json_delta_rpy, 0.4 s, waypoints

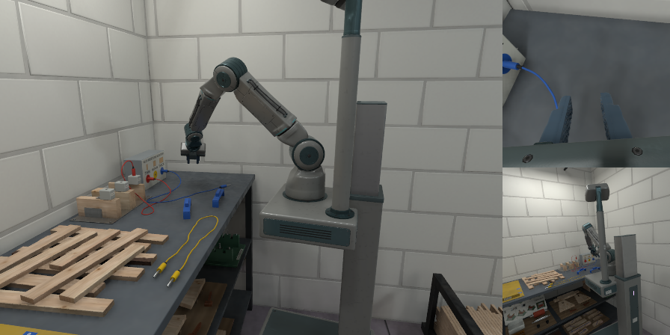R 636 -203 123, 37 -59 -72, -88 -46 -8, 32. Base. Camera -122 1143 467, 32 -92 -24, -95 -32 0

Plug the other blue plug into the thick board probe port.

{"arm": {"position": {"x": -76.4, "y": 28.2, "z": -15.0}, "rotation": {"roll": -0.8, "pitch": 2.5, "yaw": -32.1}}, "base": {"forward": -0.1, "left": 0.0, "turn_left": 0.0}}
